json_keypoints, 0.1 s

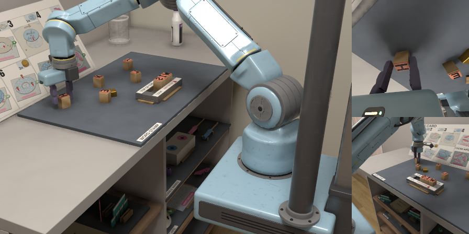R 639 81 41, 0 0 -100, -31 -95 0, 38. Camera -181 1051 573, 40 -81 -44, -90 -44 0
{"arm": {"points": [639.2, 80.9, 160.6, 647.7, 108.6, 40.6, 629.8, 53.6, 40.6]}}

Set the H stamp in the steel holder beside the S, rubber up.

{"arm": {"points": [638.9, 80.6, 160.6, 641.7, 90.4, 40.6, 635.5, 71.4, 40.6]}}
